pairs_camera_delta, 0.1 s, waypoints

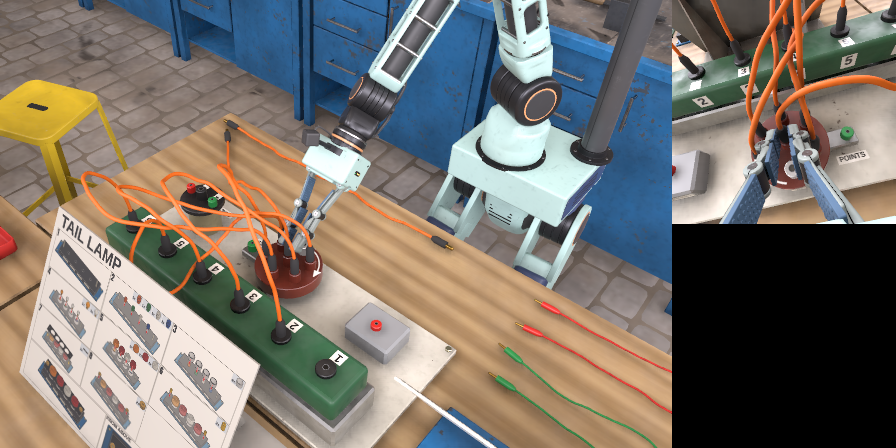R -74 24 1141, -49 87 6, -76 -46 47, 14. Base. Camera 905, 2 -73 -68

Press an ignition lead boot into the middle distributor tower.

position x=+0 y=+9 z=+8 rotation rx=+1.0 ry=+1.0 rz=-0.8 grip=-14 | base forward=+0 left=+0 turn_left=+0.0
